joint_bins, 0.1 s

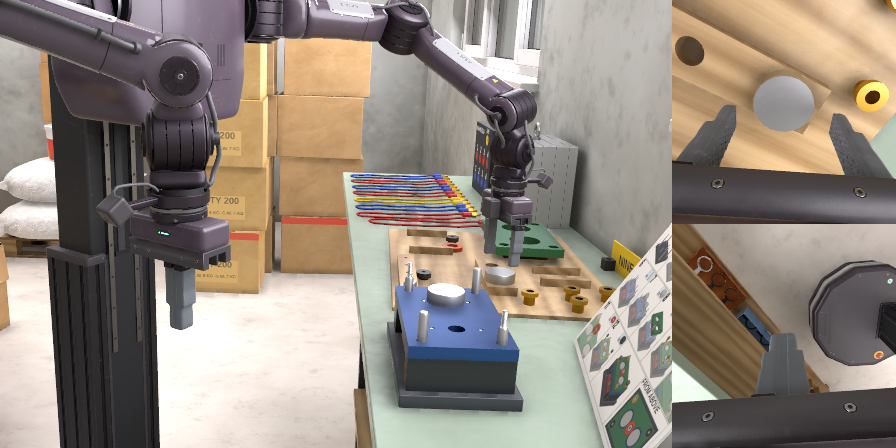R joints 104 71 -122 122 -71 -6 49, 369 -299 167, 0 0 -100, -100 0 0, 0. L joints 89 56 -123 69 -58 12 -23, 505 458 83, 0 0 -100, 78 -63 0, 78. Torso joints 845. Base. Camera 919 -878 491, -50 83 -26, 85 52 3

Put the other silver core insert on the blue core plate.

128 128 128 128 128 128 128 1 127 128 128 127 129 128 128 182 129 128 128 128
